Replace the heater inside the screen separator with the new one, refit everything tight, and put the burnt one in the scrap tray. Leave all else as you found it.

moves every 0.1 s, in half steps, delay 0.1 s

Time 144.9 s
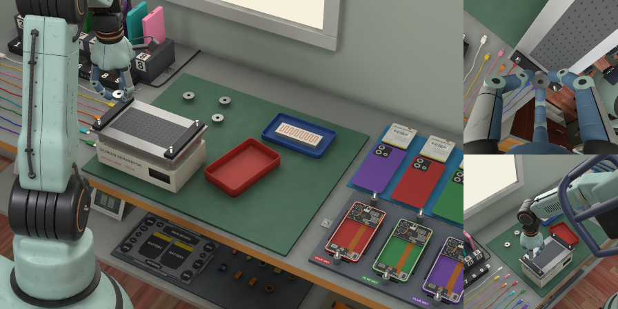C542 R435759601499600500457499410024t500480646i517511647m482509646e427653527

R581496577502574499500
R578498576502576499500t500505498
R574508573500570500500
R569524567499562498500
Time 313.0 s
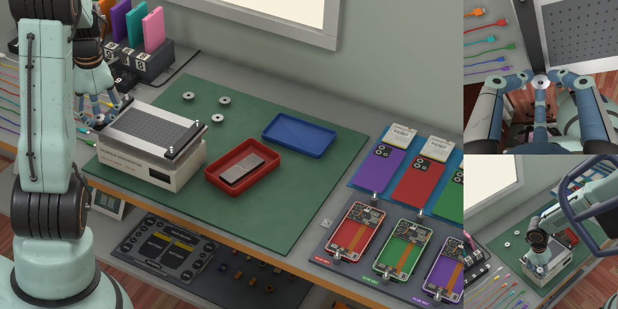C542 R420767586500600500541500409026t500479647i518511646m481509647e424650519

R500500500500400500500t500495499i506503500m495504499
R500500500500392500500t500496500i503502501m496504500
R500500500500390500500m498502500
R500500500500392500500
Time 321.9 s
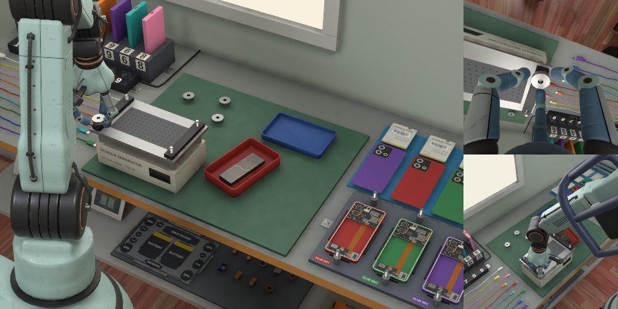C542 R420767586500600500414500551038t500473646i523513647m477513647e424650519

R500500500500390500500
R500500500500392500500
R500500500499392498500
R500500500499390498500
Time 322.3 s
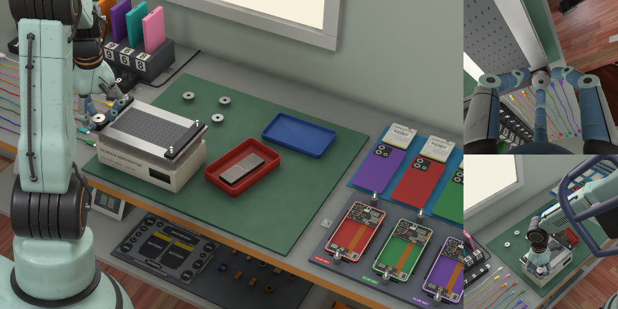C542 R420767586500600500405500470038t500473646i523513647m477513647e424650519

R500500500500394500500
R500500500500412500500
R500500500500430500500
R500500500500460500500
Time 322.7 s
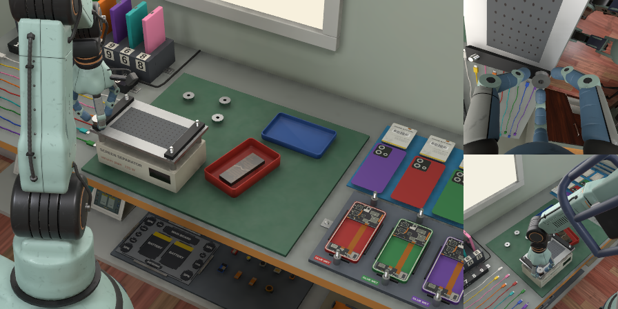C542 R420767586500600500444500417038t500473646i523513647m477513647e424650519

hold
hold
Rt500505500i495497500m505497500
R500500500502502499500
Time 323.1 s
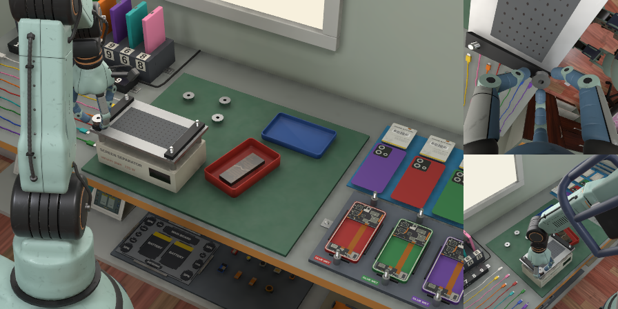C542 R420767586500600500449500414036t500474646i523513647m477513647e424650519

R500500500502506499500t500505500i495497499m505497499
R500500500500512500500t500505500i494497499m505497499
R500500500500528500500t500505500i499499499m501500499
R500500500500548500500t500505500m501500500
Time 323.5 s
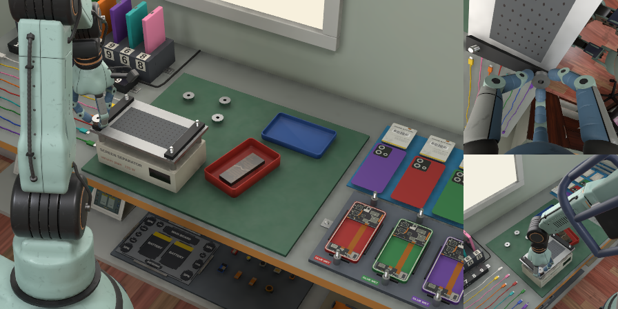C542 R420767586500600500439500420026t500480647i519510647m481511647e424650519

R500500500500576500500t500504498i493497497m506496497
R500502500499598503500t500508496i486493494m513491494
R499502498499606503500t500512494i481490491m517489491
R500500500500610500500t500512494i482491491m516491492
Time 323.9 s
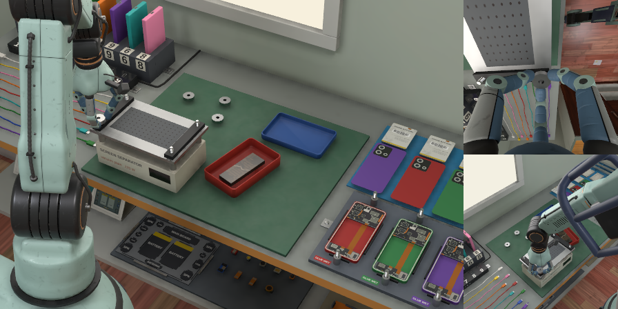C542 R420767586500600500403500477023t500481646i518509646m483509646e424650519

R500500500500608500500
R500500500501608502500
R500500500501608502500
R500500500500608500500
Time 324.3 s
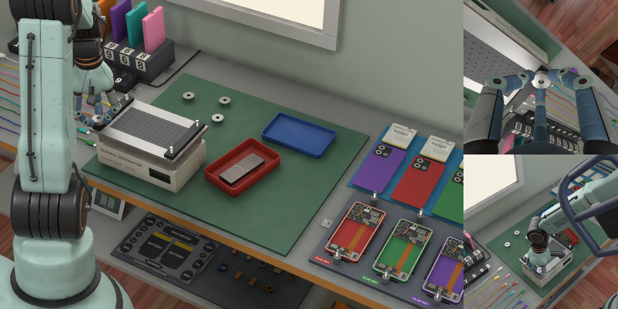C542 R420767586500600500417500556023t500481646i518509646m483509646e424650519

R498500501498610501500
R498500501501608502500
R500500500501608502500
R498500501500608500500
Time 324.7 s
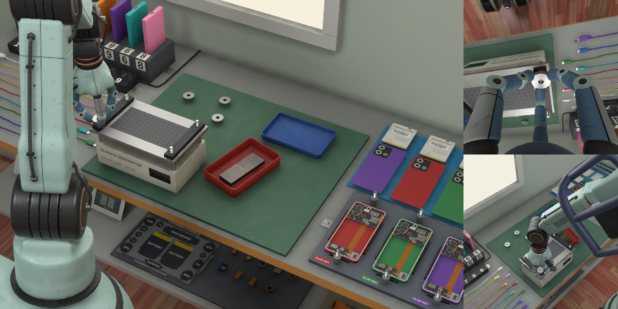C542 R420768586500600500486500599023t500481646i518509646m483509646e424650519

R498500501500608500500
R498500501501610502500
R498500501501608502500
R499500503500608500500
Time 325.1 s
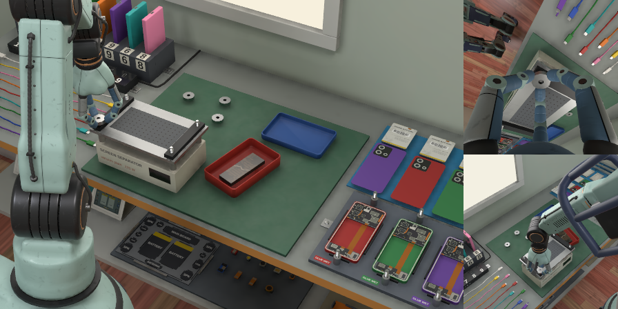C542 R420768586500600500562500578023t500481646i517509646m483509646e424650519

R499500503500610500500
R501500502501610502500
R501500502501608502500
R501500502500608500500
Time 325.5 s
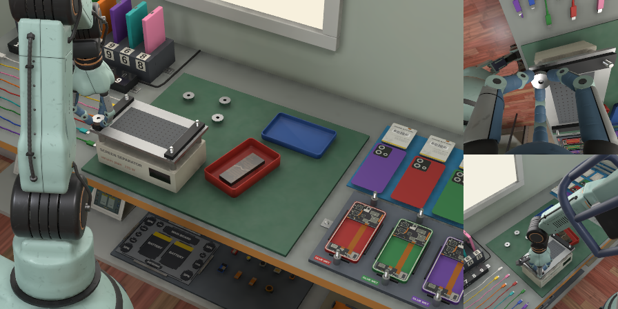C542 R420768586500600500600500507023t500481646i517509646m483509646e424650519

R501500502500610500500
R501500502501610502500i484492492m516494492
R501500502501608502500
R501500502500606500500
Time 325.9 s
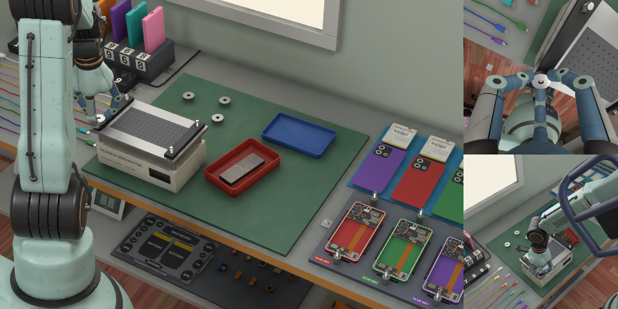C542 R420768586499600500572500431023t500481646i517509646m483509646e424650519

R501500502500592500500
R501500502500572500500
R503500501500540500500
hold
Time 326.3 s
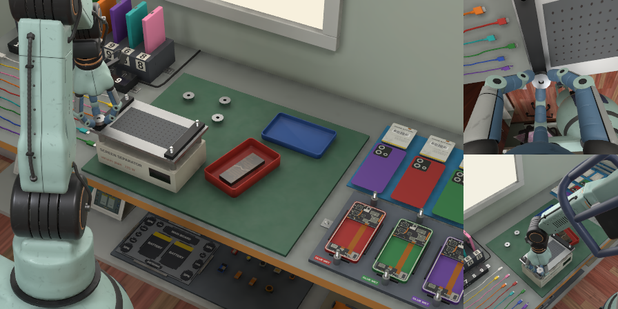C542 R420768586499600500527500404023t500481646i517509646m483509646e424650520

hold
Rt500509496i487494494m512494495
R502500499500492500500t500503499i496498499m504498499
R502500499502468499500t500499500i501500500m499501500
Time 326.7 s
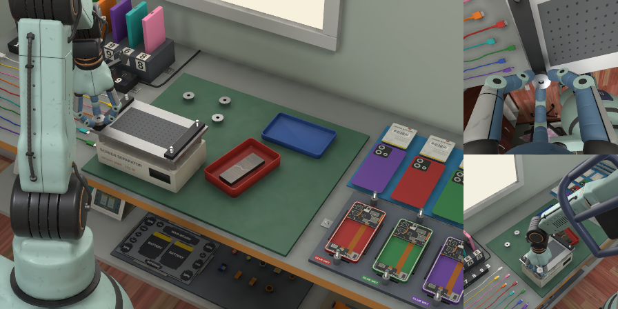C542 R420768586499600500528500404023t500481646i518510646m482509646e424650519

R500500500502442499500t500497500i503501500m498502500
R500500500499418498500t500495500i505502500m497503500
R501500502499400498500t500494500i505502500m496504500
R501500502500394500500t500496500i504502500
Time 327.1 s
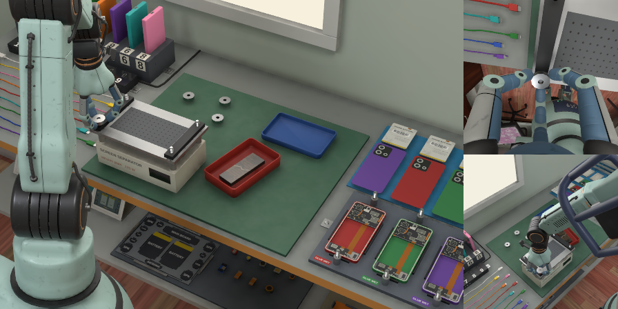C542 R420768586500600500577500436033t500476646i522512647m479512647e424650519

R500500500500392500500i502501500m498502500
R499500498500390500500i500501500
R500500500500392500500
R500500500499392498500
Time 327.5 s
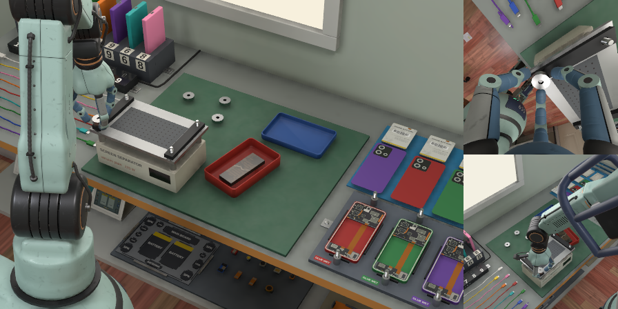C542 R420768586500600500599500513037t500474646i523513647m477513647e424650519

R500500500499392498500
R500500500500392500500
R500500500500390500500
R500500500500392500500
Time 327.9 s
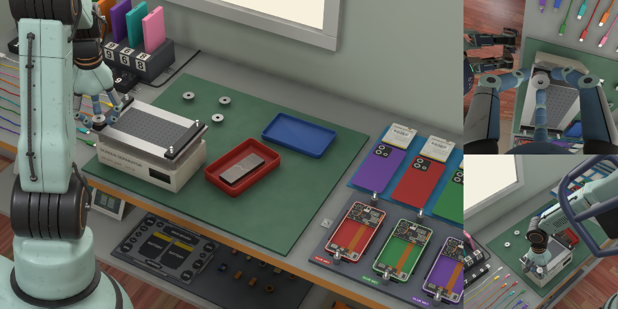C542 R420768586500600500558500582037t500474646i523513647m477513647e424650519

R500500500500392500500
R500500500500390500500
R500500500499392498500
R500500500501392497500
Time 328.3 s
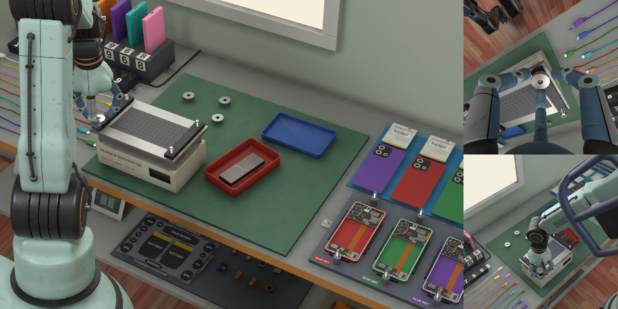C542 R420768586500600500479500598037t500474646i523513647m477514647e424650519

R500500500500390500500
R500500500500390500500
R500500500500392500500
R500500500499390498500
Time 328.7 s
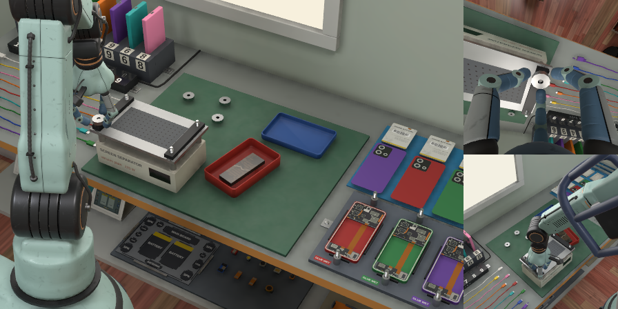C542 R420768586500600500414500550037t500474646i523513647m477514647e424650519

R500500500501392497500
R500500500500392500500
R500500500500392500500
R500500500500390500500
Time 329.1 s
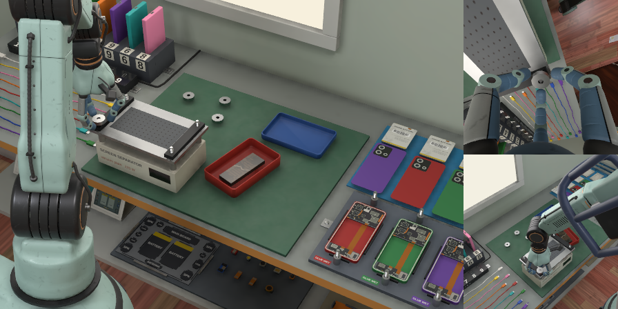C542 R420768586500600500405500470037t500474646i523513647m477514647e424650519

R500500500499396498500
R500500500501410497500
R500500500502430499500
R500500500500462500500
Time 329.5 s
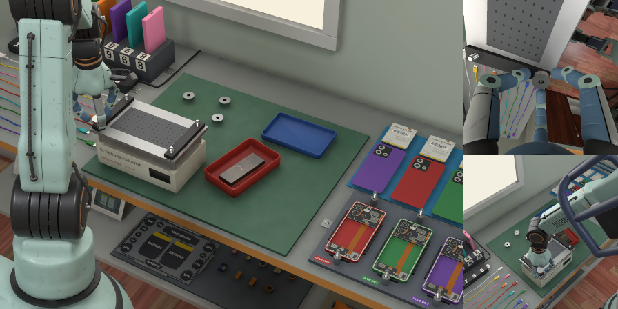C542 R420768586500600500444500417037t500474646i523513647m477514647e424650519

hold
R500500500500498500500
hold
hold
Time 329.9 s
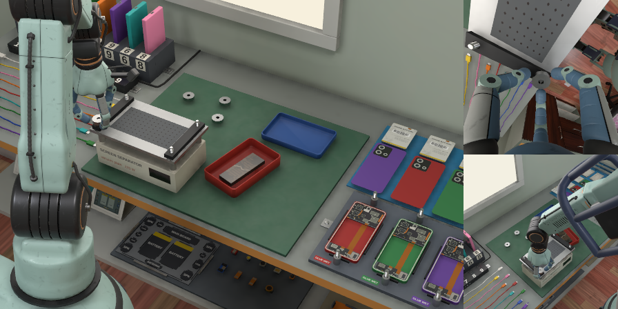C542 R420768586500600500450500414037t500474646i523513647m477514647e424650519

R500500500500502500500t500504500i496497500m504497500
R500500500500504500500
R500500500500506500500t500504500i496497500m504497500
R500500500500512500500t500504500i495497500m505497500
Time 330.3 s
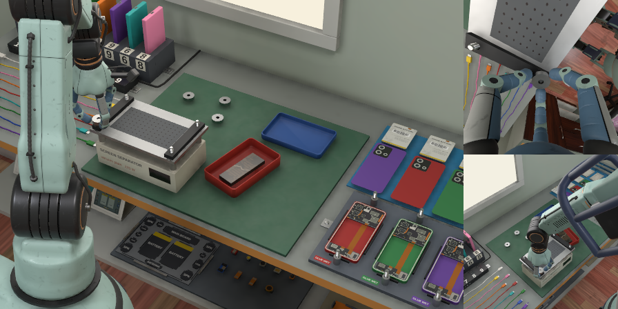C542 R420768586500600500447500415029t500478646i520511647m480511647e424650519

R500500500500528500500t500504500i495498500m505498500
R500500500500548500500t500499500i498499500m505497500
R500500500501574502500t500512494i483491491m516490491
R500502500501596502500t500525486i468483477m530481477
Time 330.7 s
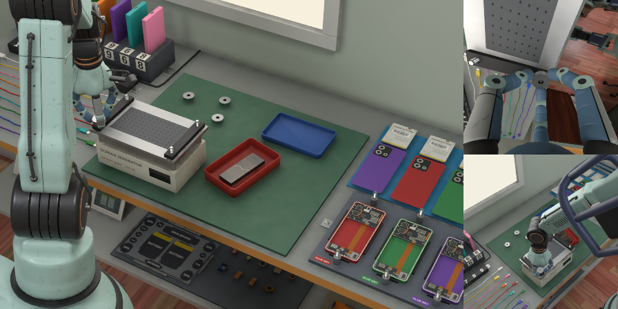C542 R420767586500600500420500440024t500479646i518508647m483511647e424650519

R500500500500608500500t500534477i458479462m539476462
R500500500498608501500t500532479i459481464
R500498500501608502500
R500498500501610502500i459484465m536474464
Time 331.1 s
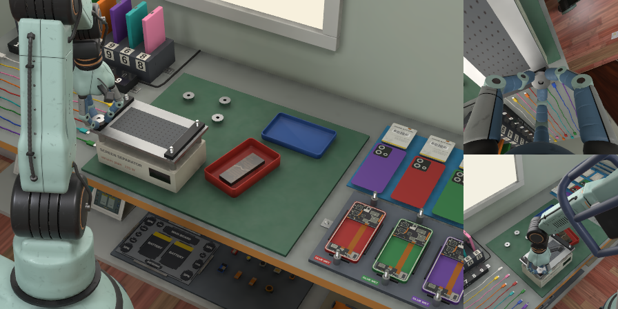C542 R420768586500600500402500518021t500482645i518505646m486512646e424650519

R500498500500608500500i458484465
R500498500500608500500
R500498500501610502500
R500498500501608502500i458485465m535473464
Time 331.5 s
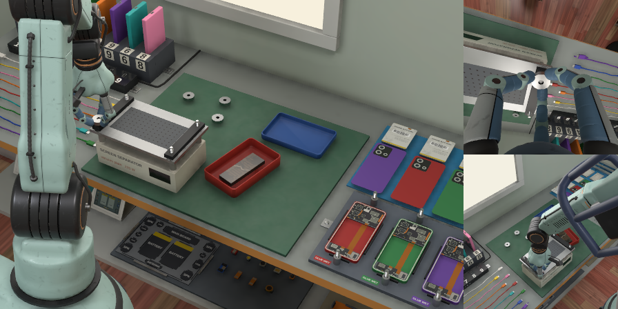C542 R420768586500600500446500584021t500482645i518505646m486511646e424650519

R501498502498608501500
R501498502498608501500i457486464m535472463
R501498502501610502500
R500498500501608502500
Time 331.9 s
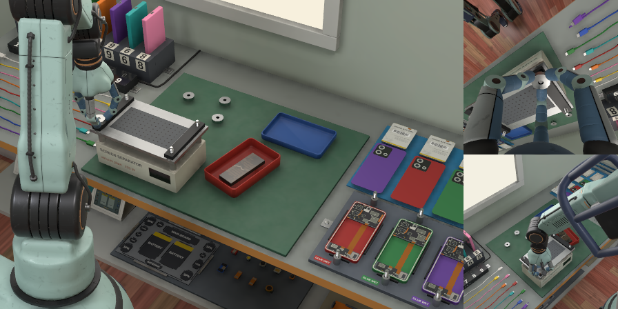C542 R420768586500600500526500597021t500482645i517507646m484510646e424650520

R503498501500610500500
R503498501500610500500
R502498499500608500500i459484465
R504498498501608502500
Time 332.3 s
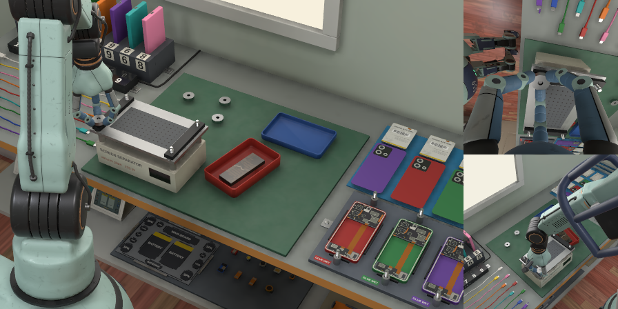C542 R420768586500600500589500545021t500482645i515508645m483509646e424650520

R504498498501594502500
R501498497500582500500
R501498497500570500500
R501496497500556500500
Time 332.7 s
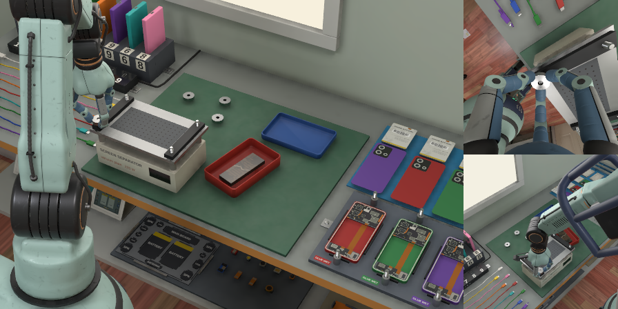C542 R420768586500600500599500484021t500482645i516507645m483510646e424650520

R501496497500532500500
R501498497500512500500
Rt500530481i457488465m537471462
hold
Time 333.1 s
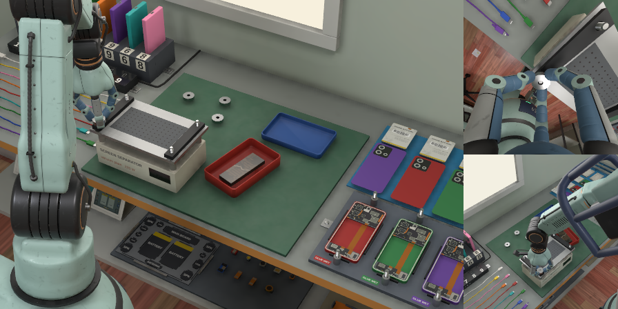C542 R420768586500600500596500470021t500482645i517505645m485512646e424650520

Rt500523487i464487474m531479474
Rt500508496i487496494m511490493
Rt500499500i501500500m499500500
Rt500497500i502502500m497501500
R500498500t500496500i503503500m496502500
Rt500493501i505507500m492502500
Rt500492501i505508500
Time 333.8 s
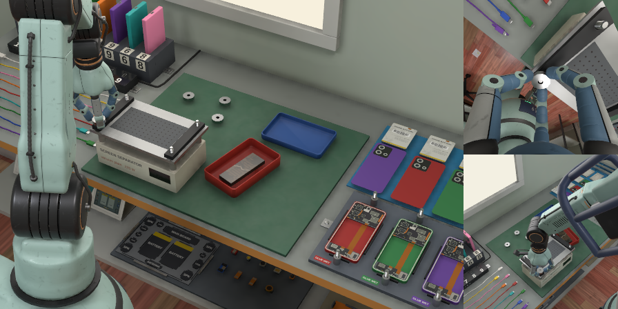C542 R420768586500600500595500470029t500478645i521507646m482513646e424650520

Rt500496501i503506500
R500498500m498500500
R500484500
R501470502500498500500
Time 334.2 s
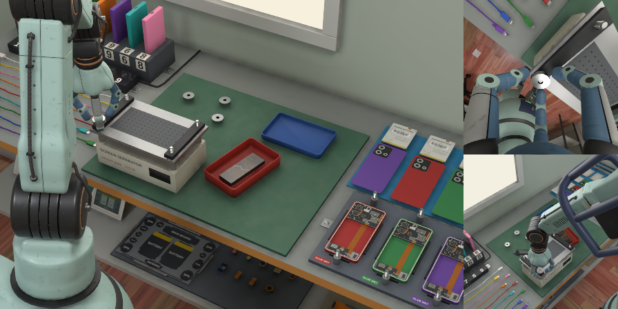C542 R420767586500600500595500470040t500472646i524514646m476514646e424650519

R511462512500490500500
R522464527500480500500
R538478548500466500500
R553492567500452500500
